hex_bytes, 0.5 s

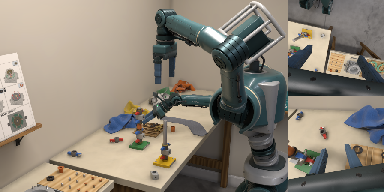R -2 684 1816, -82 57 -3, -3 1 100, 43. L 75 297 1229, 0 100 0, -46 0 -89, 110. Base. Camera 1605, 0 29 96, 100 0 0

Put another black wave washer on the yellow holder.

707AB8A1D64C7FF92D9CF800800800800800800000800800800
